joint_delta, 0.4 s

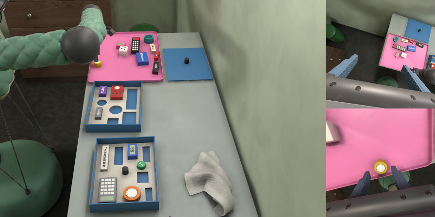R joints 110 27 -107 124 -80 74 100, 565 29 62, 0 0 -100, -12 -99 0, 52. L joints 137 68 -91 117 105 -103 50, 584 386 478, 43 0 -90, 0 -100 0, 110. Torso joints 546. Base. Camera 659 -1447 966, 12 75 -65, 99 -14 2

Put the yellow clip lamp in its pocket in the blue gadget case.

R491497489501484490505500 L499501500501499501500500 T501 B500500500
